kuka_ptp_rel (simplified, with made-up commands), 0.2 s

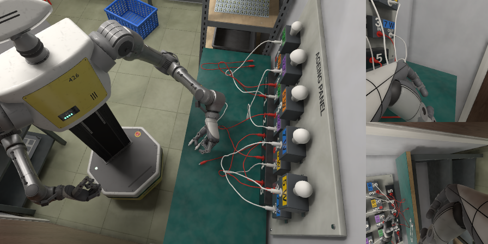R joints -41 12 4 125 97 -64 50, 265 -158 868, 14 94 31, 70 13 -70, 10, tips 17 32 122, 18 70 123, 7 47 80, -11 43 71. L joints -8 35 4 120 82 -61 5, 474 267 903, -7 -74 -67, -95 25 -18, 11, tips 17 -32 122, 18 -70 124, 7 -47 80, -11 -44 71. Torso joints 796. Base. Camera 693 -6 1868, -34 29 -90, 69 72 -2

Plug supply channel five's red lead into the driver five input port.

R: PTP_REL {A1 0.01, A2 0.00, A3 0.01, A4 -0.05, A5 0.03, A6 -0.02, A7 -0.05}
L: PTP_REL {A1 7.41, A2 2.94, A3 -2.22, A4 -8.94, A5 1.10, A6 -4.45, A7 -1.05}
L: GRIP(11.1)
